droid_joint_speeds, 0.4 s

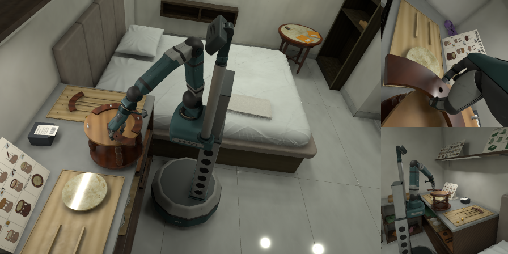R joints -50 1 121 20 -15, 363 371 1051, 14 -7 -99, 47 88 0, 21, tips 18 22 124, 18 71 125, 6 45 63. Torso joints 591. Base. Camera -72 1194 2048, 7 -70 -71, -97 -20 11

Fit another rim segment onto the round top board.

[0.00, 0.02, 0.02, -0.04, 0.00, 0.94, 0.000, 0.000, 0.000, 0.000, 0.000, 0.000, 0.000, 0.000, 0.000, 0.000, 0.000, 0.000, 0.000]
